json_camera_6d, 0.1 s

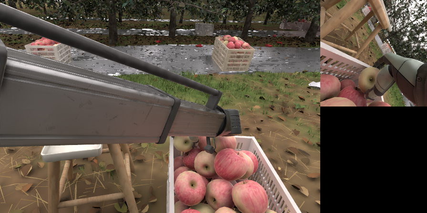R 93 130 740, -1 60 80, -83 -45 33, 77, tips 15 2 125, 21 93 125, 4 95 125, -12 90 122. Camera 777, 3 -88 -48
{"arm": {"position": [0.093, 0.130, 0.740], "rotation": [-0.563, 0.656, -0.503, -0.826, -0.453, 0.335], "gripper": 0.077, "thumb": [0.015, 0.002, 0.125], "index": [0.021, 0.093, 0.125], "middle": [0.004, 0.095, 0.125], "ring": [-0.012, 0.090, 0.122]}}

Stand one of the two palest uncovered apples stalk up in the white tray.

{"arm": {"position": [0.093, 0.130, 0.740], "rotation": [-0.563, 0.656, -0.502, -0.826, -0.453, 0.335], "gripper": 0.061, "thumb": [0.015, 0.022, 0.124], "index": [0.020, 0.080, 0.126], "middle": [0.004, 0.088, 0.125], "ring": [-0.012, 0.089, 0.122]}}
